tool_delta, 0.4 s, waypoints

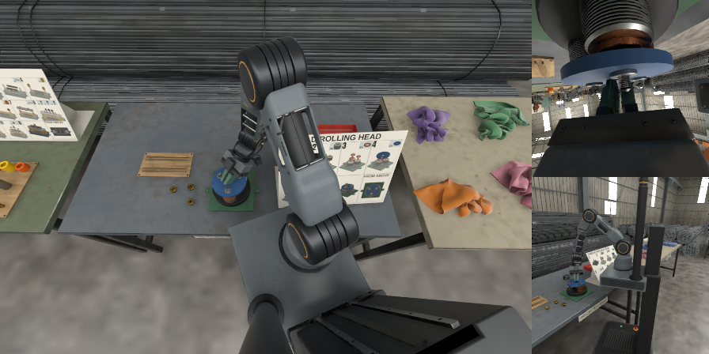R -141 688 344, -51 71 -49, 69 -1 -72, 8. Base. Head -20 63. Camera 799, 0 89 46, 100 0 0

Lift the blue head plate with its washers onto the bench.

R495500495500500500532 B500500499 E500499
